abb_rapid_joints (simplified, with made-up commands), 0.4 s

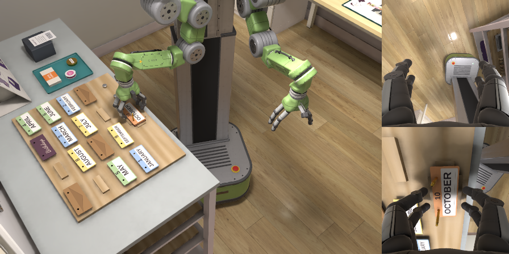R joints 68 -60 57 113 125 142 -60, 149 -366 49, 0 0 -100, -45 90 0, 68, tips 18 -42 147, 18 42 147, -18 42 146, -18 -42 146. L joints 7 -43 84 73 63 -152 146, 394 235 98, 0 0 -100, 0 -100 0, 126, tips 18 74 147, 18 -74 147, -18 -74 147, -18 74 147. Torso joints 699. Base. Camera 1338 -324 1285, -64 11 -76, 20 98 -2
T_ROB_R: MoveAbsJ [67.9,-59.8,56.8,113.0,124.8,141.6,-59.5], v10, fine, tool0;
T_ROB_R: g_MoveTo 67.7;
T_ROB_R: Set_thumb [18.4,-41.7,146.6];
T_ROB_R: Set_index [18.4,42.0,146.6];
T_ROB_R: Set_middle [-18.4,41.9,146.4];
T_ROB_R: Set_ring [-18.4,-41.5,146.5];
T_ROB_L: MoveAbsJ [6.8,-42.9,83.6,73.4,63.0,-151.5,146.2], v10, fine, tool0;
T_ROB_L: g_MoveTo 126.1;
T_ROB_L: Set_thumb [18.4,74.0,146.6];
T_ROB_L: Set_index [18.4,-74.1,146.5];
T_ROB_L: Set_middle [-18.4,-74.1,146.5];
T_ROB_L: Set_ring [-18.4,74.1,146.5];
Set_torso [699.1];
Set_base [0.0,0.0,0.0];

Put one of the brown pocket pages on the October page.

T_ROB_R: MoveAbsJ [66.4,-56.2,73.7,98.8,112.0,157.1,-70.9], v200, fine, tool0;
T_ROB_R: g_MoveTo 67.8;
T_ROB_R: Set_thumb [18.4,-41.9,146.6];
T_ROB_R: Set_index [18.4,41.8,146.6];
T_ROB_R: Set_middle [-18.4,41.7,146.3];
T_ROB_R: Set_ring [-18.4,-41.9,146.5];
T_ROB_L: MoveAbsJ [6.7,-42.7,83.4,73.5,62.9,-151.4,146.2], v10, fine, tool0;
Set_base [0.1,0.1,0.0];
